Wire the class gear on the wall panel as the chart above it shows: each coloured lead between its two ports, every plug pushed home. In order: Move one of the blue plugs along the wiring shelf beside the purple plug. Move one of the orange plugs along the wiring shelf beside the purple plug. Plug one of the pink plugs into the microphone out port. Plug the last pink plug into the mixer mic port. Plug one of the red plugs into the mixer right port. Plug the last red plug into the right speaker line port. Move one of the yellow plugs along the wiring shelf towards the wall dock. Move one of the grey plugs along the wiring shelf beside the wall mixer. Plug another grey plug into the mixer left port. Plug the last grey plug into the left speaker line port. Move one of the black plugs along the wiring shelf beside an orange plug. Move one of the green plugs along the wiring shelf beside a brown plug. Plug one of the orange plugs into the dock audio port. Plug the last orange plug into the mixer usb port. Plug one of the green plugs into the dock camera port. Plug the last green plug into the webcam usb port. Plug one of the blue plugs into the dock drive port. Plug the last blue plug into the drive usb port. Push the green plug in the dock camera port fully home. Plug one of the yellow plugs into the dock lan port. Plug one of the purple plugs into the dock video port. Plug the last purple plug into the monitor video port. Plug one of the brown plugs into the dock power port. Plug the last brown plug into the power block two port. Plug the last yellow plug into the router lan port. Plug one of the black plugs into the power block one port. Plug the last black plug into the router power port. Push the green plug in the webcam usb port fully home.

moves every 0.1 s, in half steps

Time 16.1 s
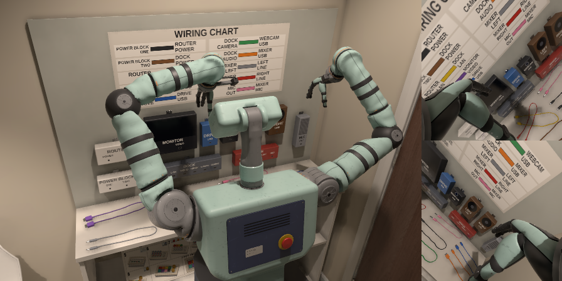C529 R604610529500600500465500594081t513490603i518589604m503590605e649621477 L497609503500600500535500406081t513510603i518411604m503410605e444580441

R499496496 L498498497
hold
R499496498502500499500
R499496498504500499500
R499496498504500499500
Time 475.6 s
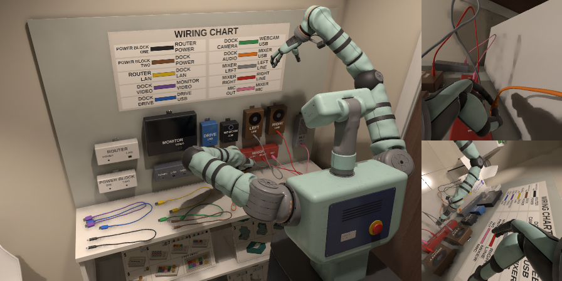C529 R576580554512585552402518493081t513490603i518589604m503590605e641586513 L543711561485584552407506463003t515472591i516452592m505462552e489643477

L503476501496498498500t501490495i501510494
L502486499497500499500
L502492496t502490495
hold
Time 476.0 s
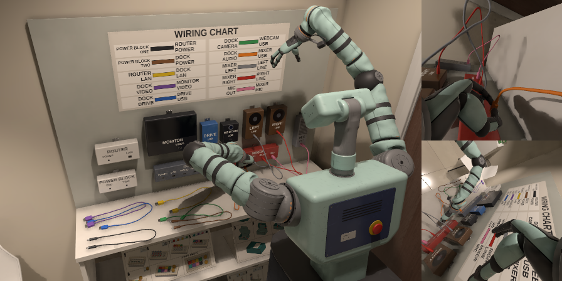C529 R576580554512585552402518493081t513490603i518589604m503590605e641586513 L543708561486586550407506463003t514472591i515452592m505462552e490640478

hold
hold
hold
hold
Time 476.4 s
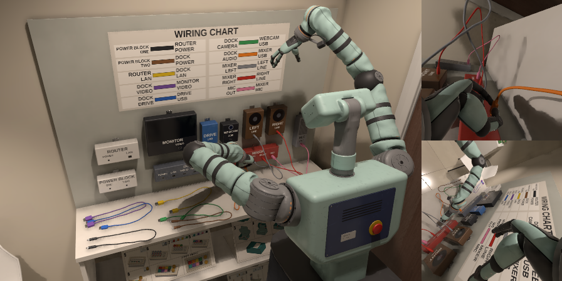C529 R576580554512585552402518493081t513490603i518589604m503590605e641586513 L543708561486586550407506463003t515472591i515452592m505462552e490640478

hold
L504498495
hold
hold
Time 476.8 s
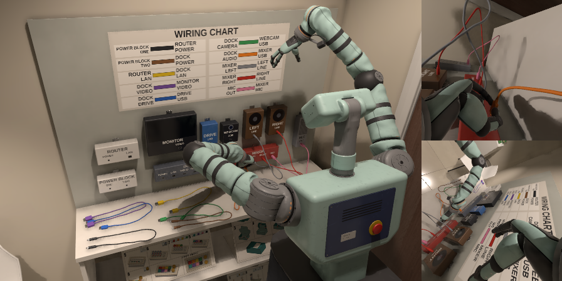C529 R576580554512585552402518493081t513490603i518589604m503590605e641586513 L543708561486586550407506463003t515472590i515452592m505462552e490640478

hold
hold
L497494507491504501500
L496492515482510505500
L500490514482512505500e520518518
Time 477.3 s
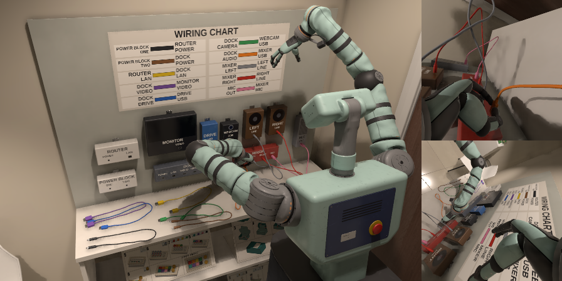C529 R576580554512585552402518493081t513490603i518589604m503590605e641586513 L543708563486589543406501467003t515472590i515452592m505462552e492640480

L500492510487510502500t501488494i502512493
L501494504494506502500t502485492i503514491
L501494497498502501500t502483491i503515490
Lt503484491
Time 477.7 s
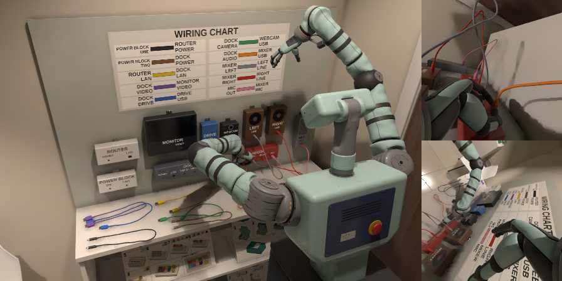C529 R576580554512585552402518493081t513490603i518589604m503590605e641586513 L542707564487591539404499471002t515472590i515452592m505462552e493642481

Lt502489494i502511493
L502498499t502490495i502510494
Lt501490495
L500496500502498499500
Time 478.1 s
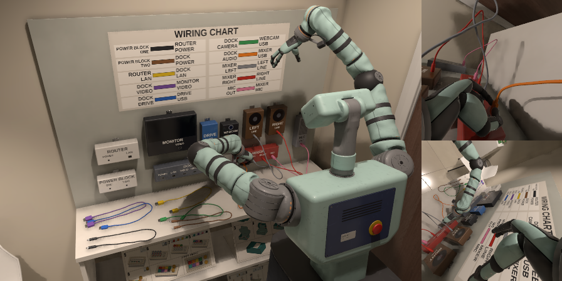C529 R576580554512585552402518493081t513490603i518589604m503590605e641586513 L542707564487591539404499470003t515472591i515452592m505462552e493642481

L499496503502496496500
L499498506501496497500
L499496506497498499500
L497496507497502502500t500488494i502511493
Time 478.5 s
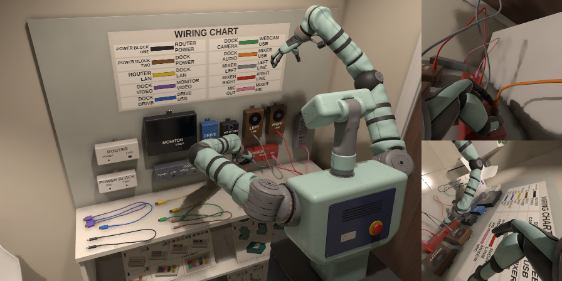C529 R576580554512585552402518493081t513490603i518589604m503590605e641586513 L542707566487591539405500469003t516472591i516452592m505462552e494643481

L496498508497502502500t501486493i503513492
L497498509497502502500t500484491i502514490
L496498512497502502500t501482490i502516489
L495500511498502504500t501480488i504518487
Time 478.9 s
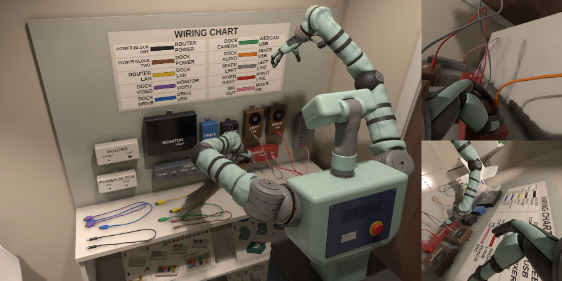C529 R576580554512585552402518493081t513490603i518589604m503590605e641586513 L542707567486592536404498471003t518472590i516452592m505462552e496644483

Lt500478486i504519485
hold
hold
L495502503506500501500
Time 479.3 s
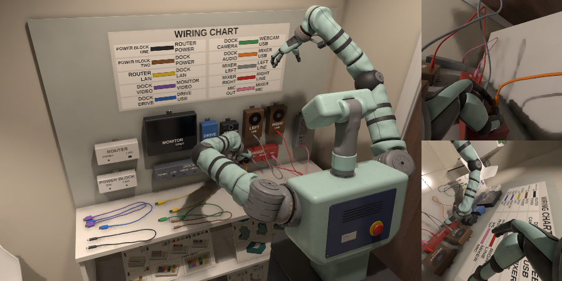C529 R576580554512585552402518493081t513490603i518589604m503590605e641586513 L542707567486592537404497471003t518472591i516452592m505462552e496644483

L497504502518500502500
L498504501524502503500
L498504501518504505500
L498502504511504505500
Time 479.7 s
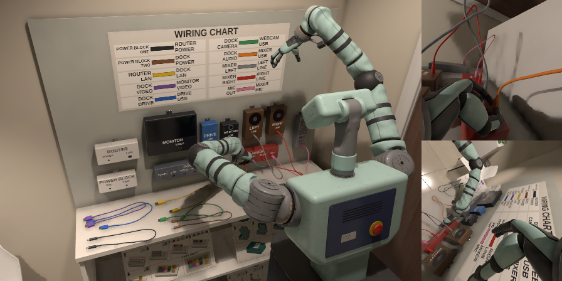C529 R576580554512585552402518493081t513490603i518589604m503590605e641586513 L542707567484586549404498472003t518472591i516452592m505462552e493644481

L498500508502504503500
L496498512495504503500
L495498513495504503500
L497498509497502502500
